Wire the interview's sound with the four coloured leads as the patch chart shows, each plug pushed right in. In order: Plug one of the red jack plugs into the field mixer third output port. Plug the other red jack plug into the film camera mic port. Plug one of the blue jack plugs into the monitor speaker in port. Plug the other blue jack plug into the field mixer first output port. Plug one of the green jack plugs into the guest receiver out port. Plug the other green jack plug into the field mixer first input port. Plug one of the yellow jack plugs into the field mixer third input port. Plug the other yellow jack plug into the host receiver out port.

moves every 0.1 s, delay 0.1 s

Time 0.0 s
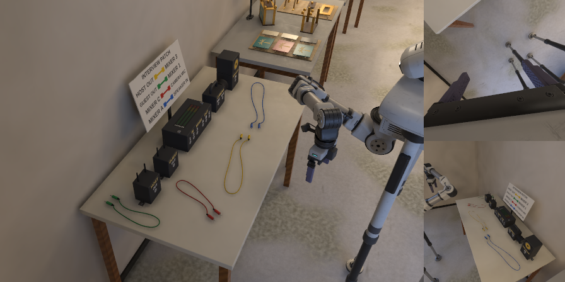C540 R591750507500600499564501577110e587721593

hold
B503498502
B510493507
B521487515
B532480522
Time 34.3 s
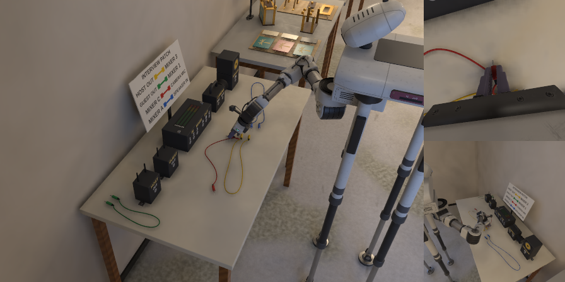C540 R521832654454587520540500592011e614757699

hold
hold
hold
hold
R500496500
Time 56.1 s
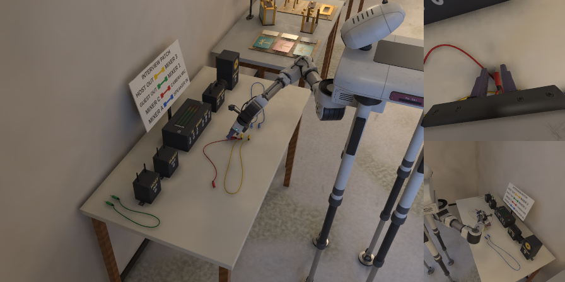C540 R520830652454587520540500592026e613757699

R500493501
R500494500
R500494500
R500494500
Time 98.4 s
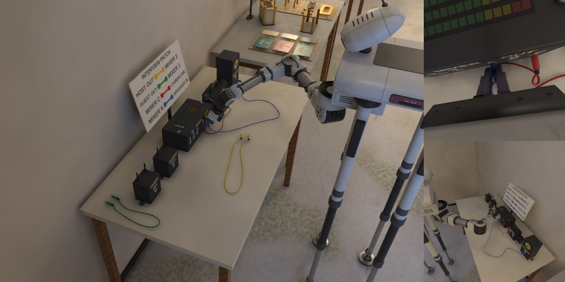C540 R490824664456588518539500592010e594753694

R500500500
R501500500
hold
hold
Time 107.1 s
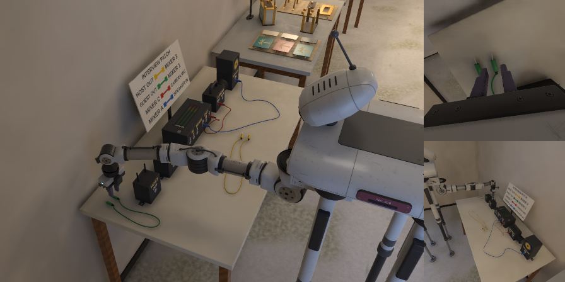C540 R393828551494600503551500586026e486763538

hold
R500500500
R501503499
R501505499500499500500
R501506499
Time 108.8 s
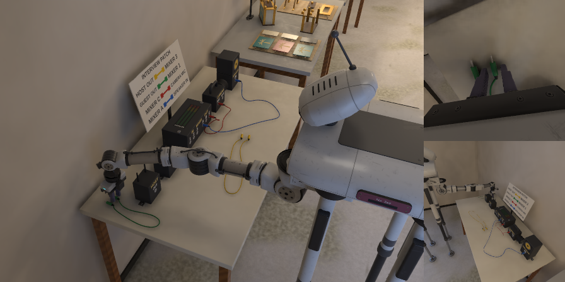C540 R393834550494600504548499588026e487766539

R500504500
R500504500
R500504500
R500500500
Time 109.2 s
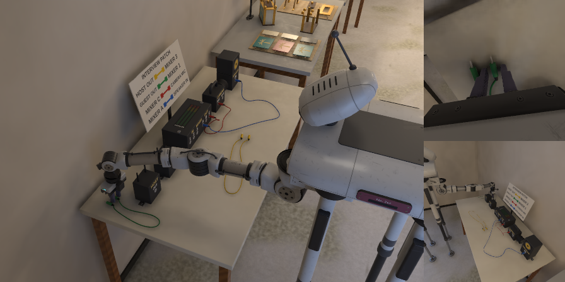C540 R393835550494600504548500588026e486767538

hold
hold
hold
hold
hold
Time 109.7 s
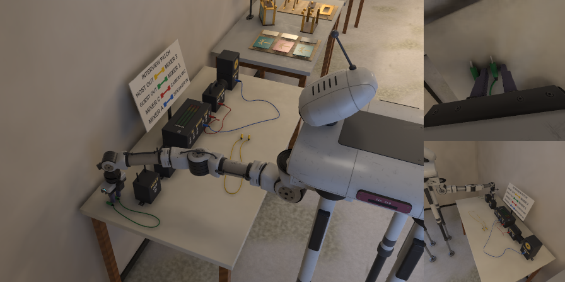C540 R393835550494600504548500588026e487767538

R500501500
R500501500500500500474
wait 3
R501501502
hold
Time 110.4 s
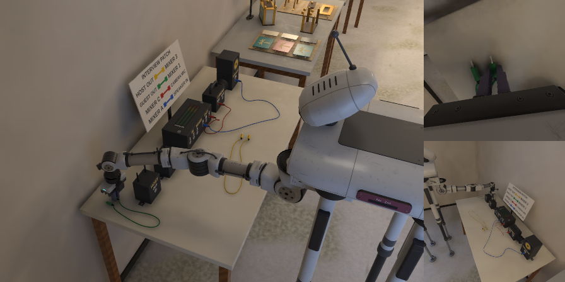C540 R393836550494600504548500588011e486767538

hold
hold
R500492500
R500482497
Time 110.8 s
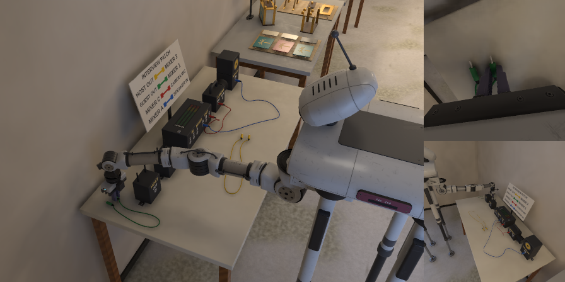C540 R394835550494600504548500588011e487767539

R498474486
R498473472
R505473460
R516473454499500500500
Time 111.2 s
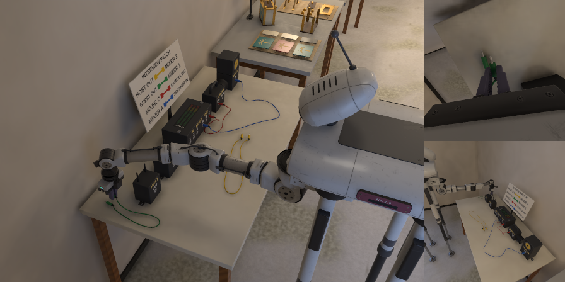C540 R394824540494600504548499588011e488761542

R530474455
R540478459
R549482469
R555485479499499499500
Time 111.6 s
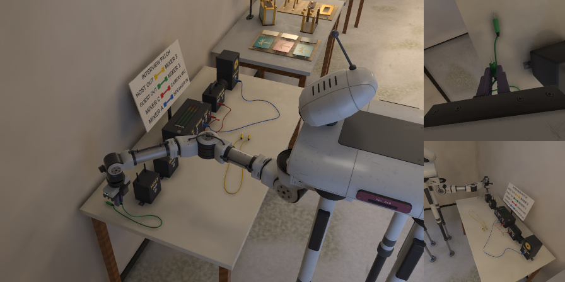C540 R406815525493600504548500588011e494758553

R559489493
R560492505499499498500
R559496518499498498500
R556499527
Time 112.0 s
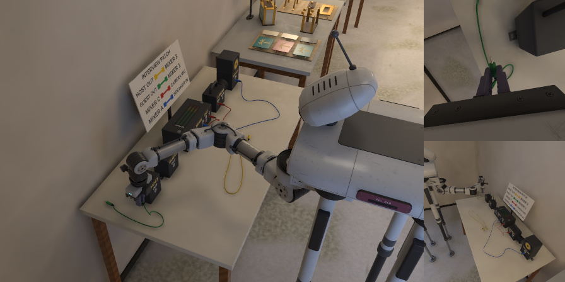C540 R430811524493600504546500589011e508758568

R551501536500498499500
R546503543500498499500
R541506548500498499500
R536508551
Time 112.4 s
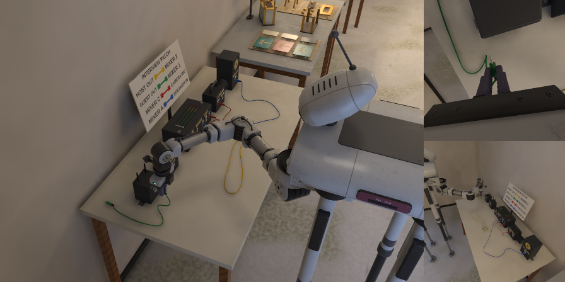C540 R449811539493600504544500590011e528761582

R531509554500498499500
R527510555
R522513557500498500500
R517515557
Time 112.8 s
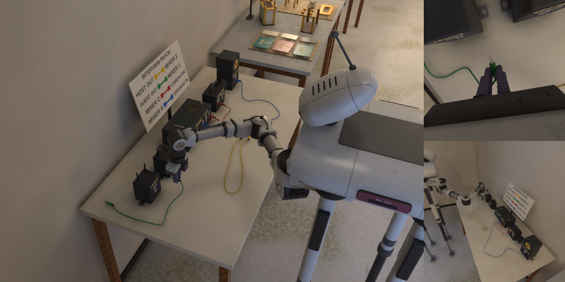C540 R462815561494600503541500591011e548765589

R511517551500499500500e523467505
R505517542e513464504
R500515530
R496517517500499500500
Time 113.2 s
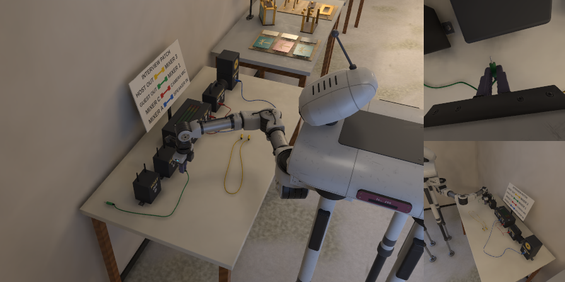C540 R465822580494600503540500592011e558758591

R496509509
hold
hold
hold
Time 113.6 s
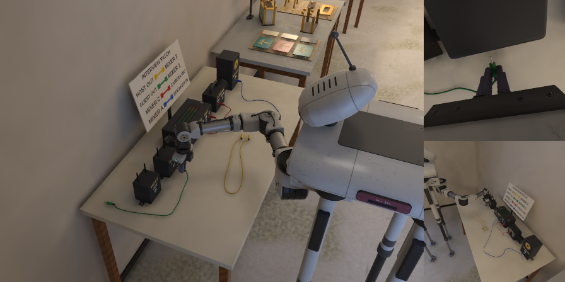C540 R464825584494600503539500592011e558760591

hold
R499500502
R498500504
R497501505
R497501505
